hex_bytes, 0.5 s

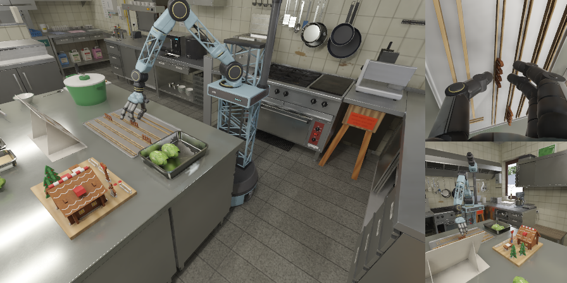R -504 718 1319, -17 96 -21, -59 -27 -76, 30, tips 0 -19 176, 30 43 178, 0 34 178, -30 91 178. Base. Camera 794, 2 57 82, 100 -3 0

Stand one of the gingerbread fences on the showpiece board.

7FA7F1810800800800D398008B17CD80081E80180086D80680082E7EE800800800
